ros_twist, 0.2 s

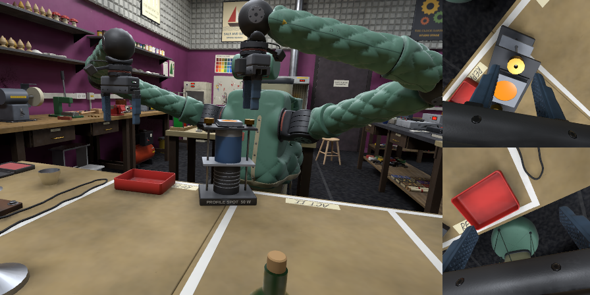R 718 -181 201, 0 0 -100, 0 -100 0, 110. L 621 191 260, -1 0 -100, 73 68 -1, 44. Base. Camera 1277 449 280, -87 -45 -19, -47 88 4

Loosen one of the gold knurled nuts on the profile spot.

right_twist: {linear: {x: 0.000, y: 0.000, z: 0.000}, angular: {x: 0.00, y: 0.00, z: 0.00}}
right_gripper: {position: 0.110}
left_twist: {linear: {x: -0.002, y: -0.005, z: -0.042}, angular: {x: 0.00, y: 0.00, z: 0.00}}
left_gripper: {position: 0.044}
cmd_vel: {linear: {x: 0.000, y: 0.000}, angular: {z: 0.00}}
